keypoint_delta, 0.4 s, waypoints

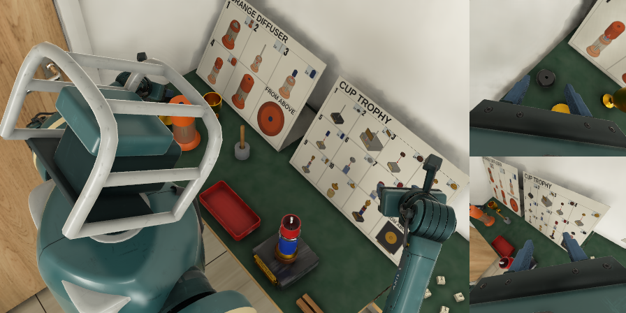R 330 906 598, 4 68 73, 100 0 -5, 59. L -236 1198 1162, 25 74 62, 93 -1 -37, 68. Base. Camera 2021, 0 80 60, 100 0 0

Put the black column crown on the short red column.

R500500500 L510538531501499501501499501 B500500500
